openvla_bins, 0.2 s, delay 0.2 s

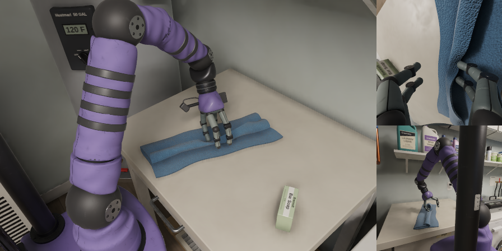R 91 41 932, 23 95 23, -26 -17 95, 72, tips 18 -44 147, 18 44 146, -18 44 147, -18 -44 147. Camera 1582, -9 -77 -63

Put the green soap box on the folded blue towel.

133 132 113 128 128 128 145 128 128 128 128 128 128 128 128 128 128 128 128
